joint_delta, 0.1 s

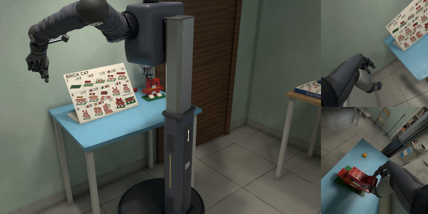R joints 43 62 -65 87 95 -98 -137, 363 -382 147, 0 -1 -100, -93 37 0, 16, tips 16 26 124, 16 68 125, 6 45 63, -10 43 56, -22 42 51. L joints 62 129 -77 131 114 -37 -28, 291 449 373, 0 0 -100, -94 34 0, 31, tips 15 -15 124, 15 -78 125, 6 -43 74, -10 -40 66, -21 -40 59. Torso joints 828. Base. Camera -778 1125 722, 52 -76 -39, -82 -57 -1

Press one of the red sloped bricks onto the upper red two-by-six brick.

R499500500499500501499503t500497500i500503500m500500500r500499500l500500500 L500500500500500500500501t500500500i500500500m500500500r500500500l500500500 B500500500
